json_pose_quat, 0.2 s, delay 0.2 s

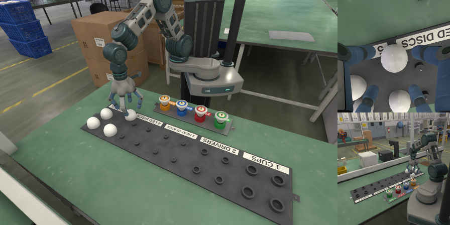R 282 -439 72, -1 0 -100, 100 -5 -1, 84, tips 0 -51 157, 51 0 157, 0 51 158, -51 0 157. Base. Camera 926 -265 575, -75 3 -66, 7 100 -3
{"arm": {"position": [0.282, -0.439, 0.072], "rotation": [0.001, -0.724, -0.690, 0.003], "gripper": 0.084, "thumb": [0.000, -0.051, 0.157], "index": [0.051, 0.000, 0.157], "middle": [0.000, 0.051, 0.158], "ring": [-0.051, 0.000, 0.157]}, "base": [0.000, 0.000, 0.000]}

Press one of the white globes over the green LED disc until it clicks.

{"arm": {"position": [0.281, -0.438, 0.066], "rotation": [0.001, -0.725, -0.689, -0.002], "gripper": 0.081, "thumb": [0.000, -0.049, 0.157], "index": [0.049, 0.000, 0.157], "middle": [0.000, 0.049, 0.158], "ring": [-0.049, 0.000, 0.157]}}
